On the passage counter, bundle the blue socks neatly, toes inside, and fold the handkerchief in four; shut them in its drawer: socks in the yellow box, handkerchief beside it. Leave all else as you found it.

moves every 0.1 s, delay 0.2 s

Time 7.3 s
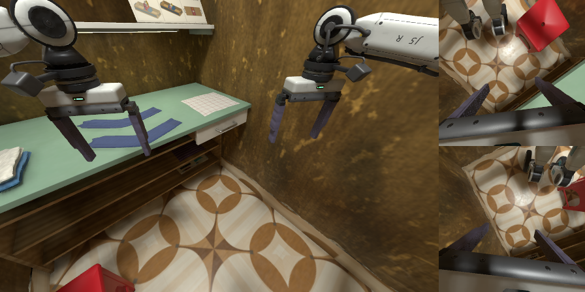C538 R556562347500600500401500486128e605507291 L433561328500600500401500486128e386505271

hold
R500498500 L500498500
R500492500e500493500 L500493500e500493500
R500485500e500484500 L500485500e500484500
R500479500e500479500 L500479500e500479500
R500475500e499478500 L500475500e501478500
R500476500e499479500 L500475500e501479500
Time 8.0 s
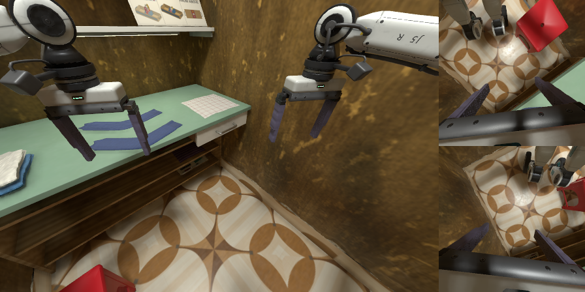C538 R556562347500600500401500487128e605508291 L433561328500600500401500486128e386506271

R500479500e500480500 L500478500e500480500
R500481500e500480500 L500481500e500480500
R500481500e500481500 L500482500e500480500
R500481500e500481500 L500482500e500481500
R500481500e500481500 L500480500e500481500
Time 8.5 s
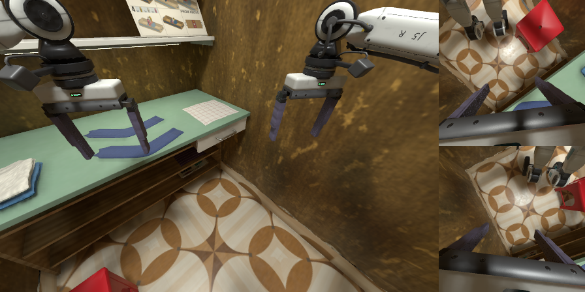C538 R556560347500600500401500487128e605507291 L433559328500600500401500486128e386506271

R500482500e500481500 L500482500e500481500
R500482500e500481500 L500482500e500481500
R500482500e500481500 L500482500e500482500
R500485500e501483500 L500484500e499483500
R500491500e501487500 L500491500e499487500
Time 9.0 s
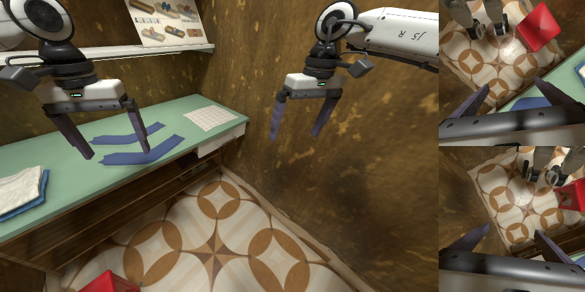C538 R556560347500600500401500487128e605507291 L433559328500600500401500486128e387505271

hold
hold
hold
hold
hold
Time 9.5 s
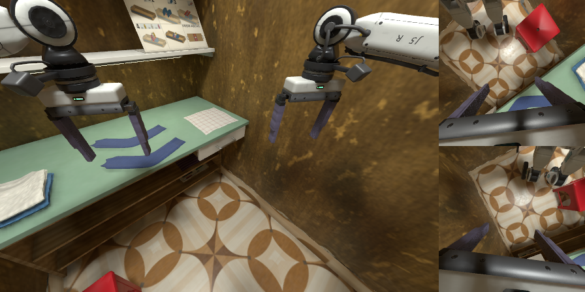C538 R556562347500600500401500487128e605507291 L433561328500600500401500486128e386505271

B500500496
B500500483
B500500465
R502500500 L502499500 B500500451
B500500447
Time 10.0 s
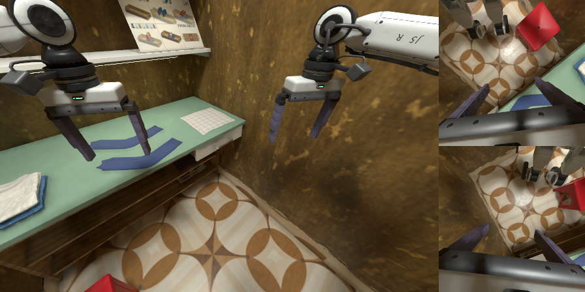C538 R556562347500600500401500486128e604507293 L433561328500600500401500486128e386505269

B500500453
B500500468
B501500487
R498499500 L498500500 B506500501
B517500509
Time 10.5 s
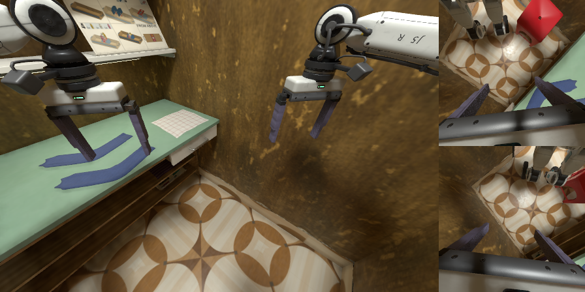C538 R556562347500600500401500487128e605507291 L433560328500600500401500486128e386505270

B530500513
B541501517
B550501520
L499501500 B557501523
R499501501 B561501525
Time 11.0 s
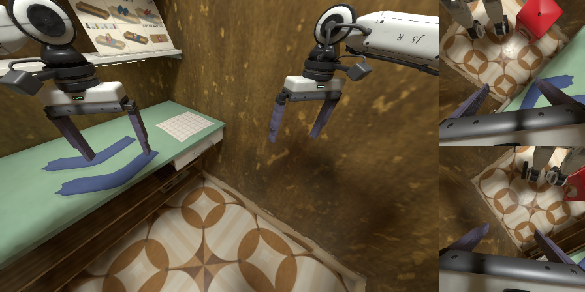C538 R556562347500600500401500487128e606507288 L433560328500600500401500486128e387505269

B563502526
B562502526
B559501525
B554501522
B546501519
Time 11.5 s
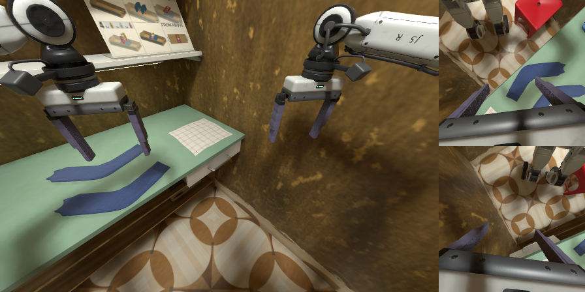C538 R556562347500600500401500486128e606506287 L433561328500600500401500486128e387505268

R501499499 B536501515
B525500511
L501499499 B513500506
hold
hold
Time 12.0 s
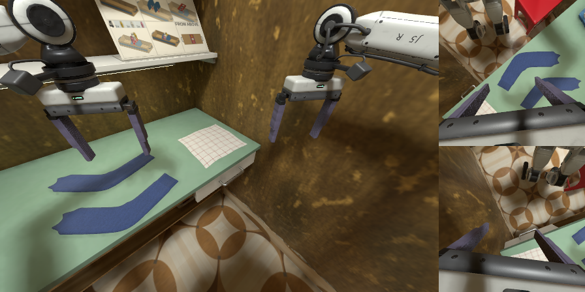C538 R556562346500600500401500486128e605506290 L433561328500600500401500486128e386505270

hold
hold
hold
hold
hold
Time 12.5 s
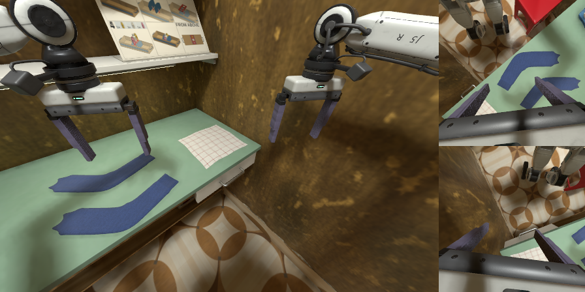C538 R556562347500600500401500487128e605506291 L433561328500600500401500486128e386505271

R497507503501503502484
R493516506501507504467
R489528510502512507500
R484539515504516510460
R482544518505518512469
R481546519505520513474
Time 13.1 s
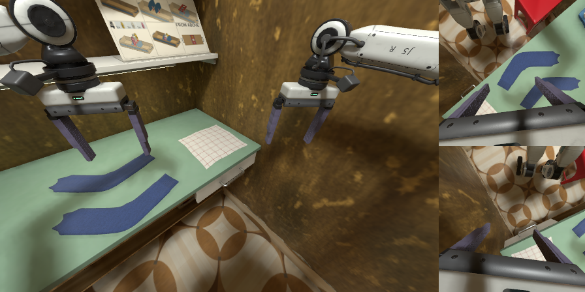C538 R553569349494600502400494497110e606510292 L433561328500600500401500486128e386505271

R481546519505520513500e506520501
R481546519505520513484e504518501
R481546519505520513500e503518501
R482547519505520513484
R482546520505521513500
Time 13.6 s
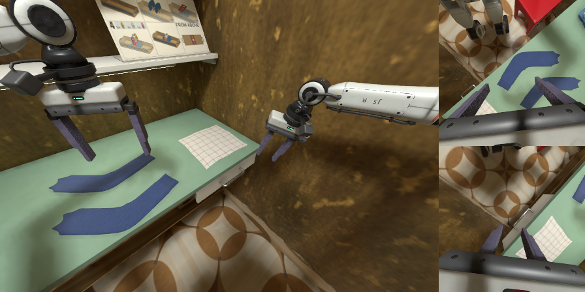C538 R543594360475595517410471531046e609521293 L433561328500600500401500486128e386505271

R482545521505520513496
R482544520505518512500
R483541520505516510500
R484535519503511507500
R485528516502506504500
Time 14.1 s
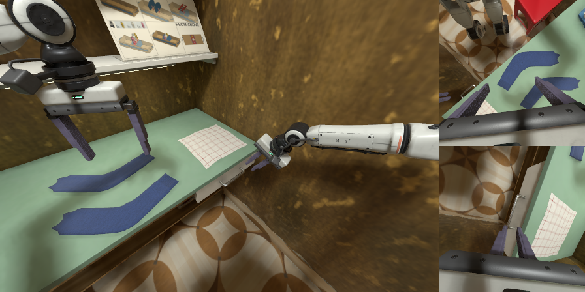C538 R533619371464586536436449557026e607533297 L433560328500600500401500486128e386505271

R489519513
R494511508
R497505504
hold
hold
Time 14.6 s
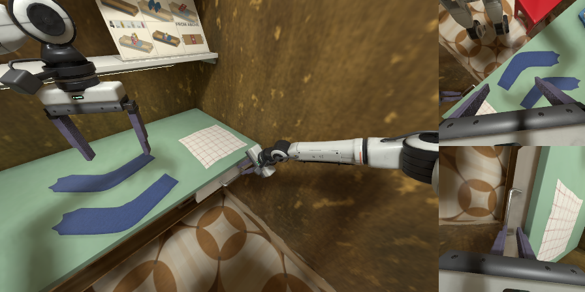C538 R527632378462582543447443562026e598541302 L433560328500600500401500486128e386505271

hold
R498502496
R495504491500501500500
R493506486e500499500
R491508482500501500500
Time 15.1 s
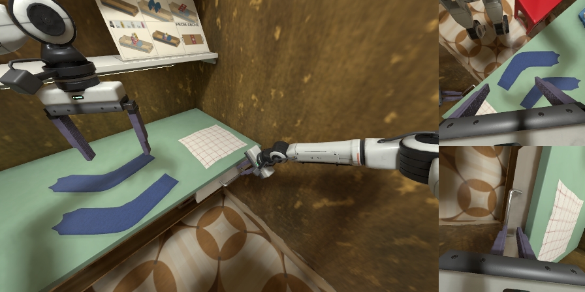C538 R525633378462582544447442562026e598542302 L433560328500600500401500486128e386505271

R489509484500502500500
R490511489
R491512498
R493514504
R495512506
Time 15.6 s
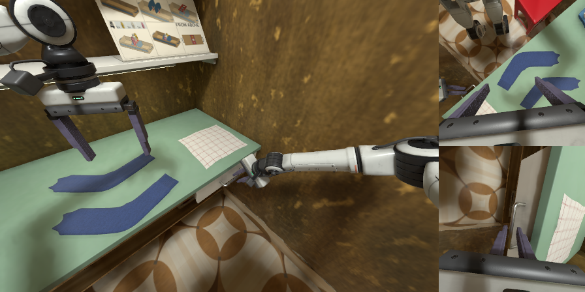C538 R520639370464582545448443563026e597544303 L433561328500600500401500486128e386505271

R497509504500500500474
hold
R500501500
hold
R502502497
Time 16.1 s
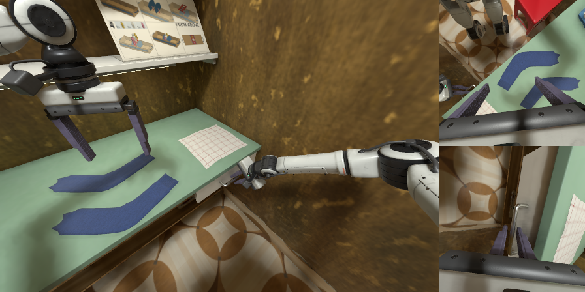C538 R518643373464582545448443563020e593548304 L433561328500600500401500486128e386505271

R505501494
R508501490
R514501483
R522501474
R530502464
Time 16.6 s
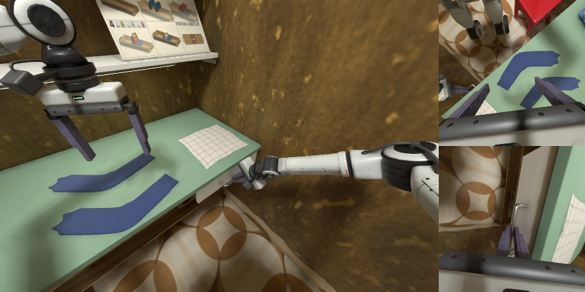C538 R519643372463581546448441562012e595548303 L433561328500600500401500486128e387505270

R533502462e533495477 L502499499
R531502464 L500500500
R531502464
R532502463 L500500499
R532502463
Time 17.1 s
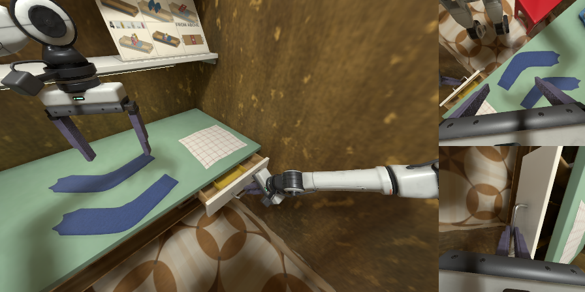C538 R533643355463581546448441562012e610548292 L433561328500600500401500486128e386505271

R532502463
R532502463
R531502463
R530502465
R525502470
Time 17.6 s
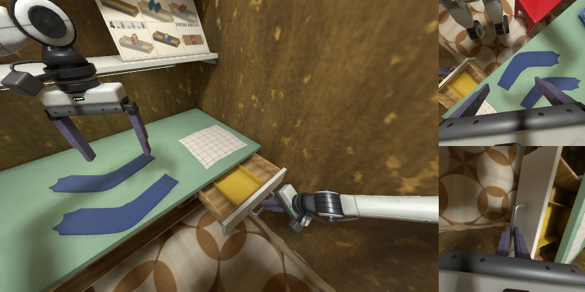C538 R549643335463581546448441562012e625546274 L433561328500600500401500486128e386505271

R521502476
R515502482
R510502488498501499516
R506502493
R504502495
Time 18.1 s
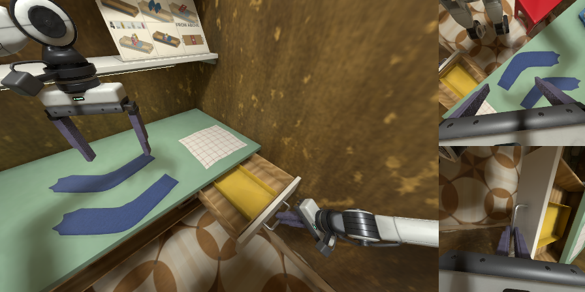C538 R559643323463581545448442562012e631542259 L433561328500600500401500486128e386505271

hold
hold
hold
hold
hold
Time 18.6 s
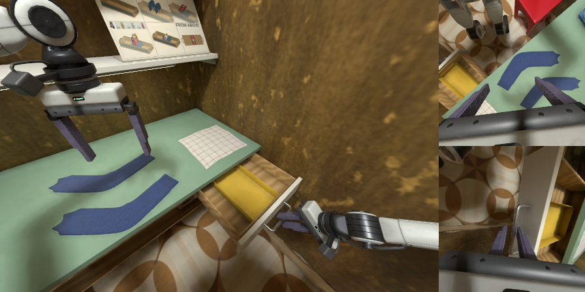C538 R560644321464582544448443564028e632541257 L433561328500600500401500486128e386505271

R503494497
R506487494500499500503
R507478491500499499500
R505471490499497496504
R495469494497494491500
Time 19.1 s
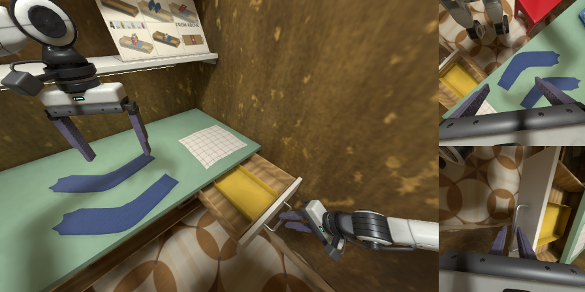C538 R562640320464582544447443563028e633539254 L433561328500600500401500486128e386505271

R484470499495490487507
R477470504494487485500
R474469507494486483500e484502554
R473469507494486482500e475495564
R474469508494487481503
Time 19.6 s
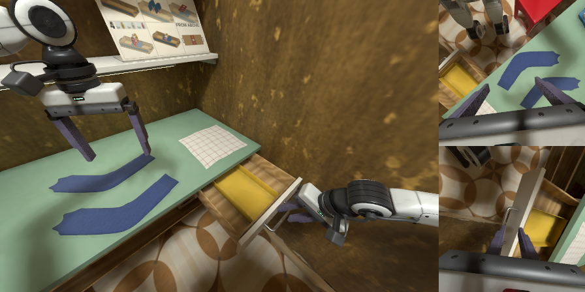C538 R555622319476592532427461556035e632538256 L433561328500600500401500486128e386505271

R475470507494487482500
R477472507494488484500
R482478505496491488500
R488486503498494492500
R495494502499497496500
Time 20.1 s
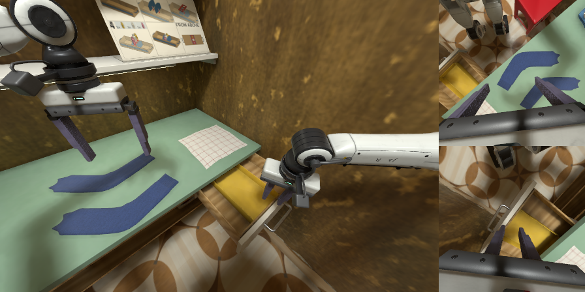C538 R541606323501598518408494538038e615532289 L433561328500600500401500486128e386505271

hold
hold
hold
hold
R494505506500504503500
R487511513501508507500
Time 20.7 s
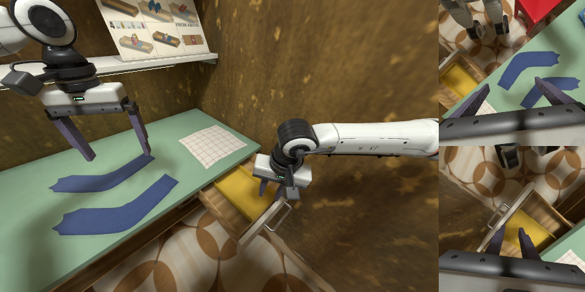C538 R539603324506598517406500535038e608529295 L433561328500600500401500486128e386505271

R478519523502514511500
R471524531502519515500
R468527535502521517500
R467528536503520517500
R469528533503517514500e485518509
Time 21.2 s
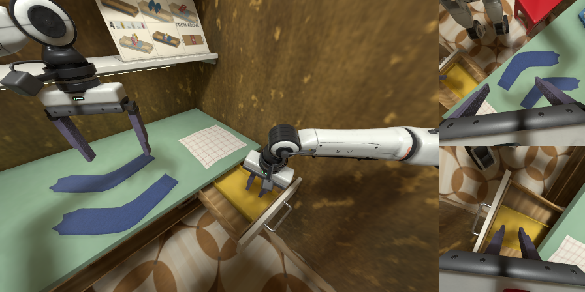C538 R529613335492598519419482556038e605535298 L433561328500600500401500486128e386505271

R473528530502513511500
R477530526502508507500
R480531521
R483530517
R485528515
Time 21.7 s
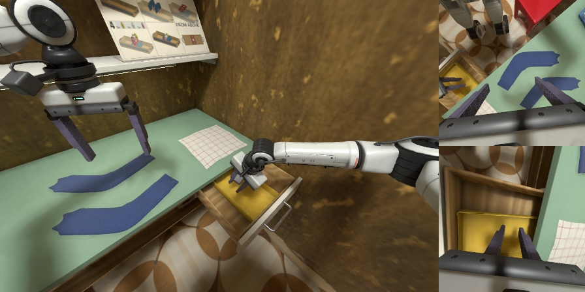C538 R514629352479594526440466573038e596545303 L433561328500600500401500486128e386505271

R488525512
R491522508
R494516504
R495510503
R498505502
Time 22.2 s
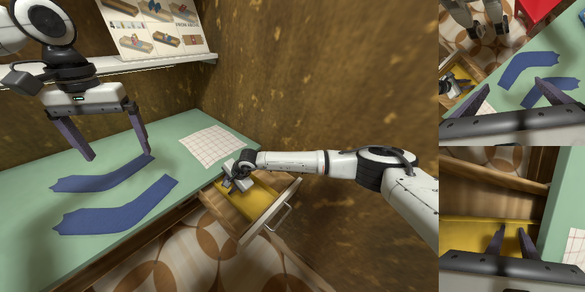C538 R507643358478594526440466573038e585554307 L433561328500600500401500486128e386505271

R499501501500500500500
hold
R500499500
hold
R498500499
R496500497
